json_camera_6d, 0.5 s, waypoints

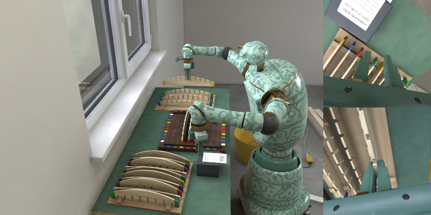R 196 -219 2276, 5 89 45, 20 -45 87, 5. L 174 202 1428, 7 89 44, 20 42 -89, 25. Base. Camera 1001, -6 -89 -45
{"right": {"position": [0.196, -0.219, 2.276], "rotation": [-0.978, -0.050, 0.201, 0.202, -0.450, 0.870], "gripper": 0.005}, "left": {"position": [0.174, 0.202, 1.428], "rotation": [0.978, -0.150, 0.145, 0.196, 0.422, -0.885], "gripper": 0.025}, "base": [0.000, 0.000, 0.000]}

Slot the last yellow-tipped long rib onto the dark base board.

{"right": {"position": [0.204, -0.196, 2.164], "rotation": [-0.992, 0.101, -0.078, -0.115, -0.445, 0.888], "gripper": 0.000}, "left": {"position": [0.173, 0.203, 1.428], "rotation": [0.979, -0.144, 0.142, 0.190, 0.422, -0.886], "gripper": 0.025}, "base": [0.000, 0.000, 0.000]}
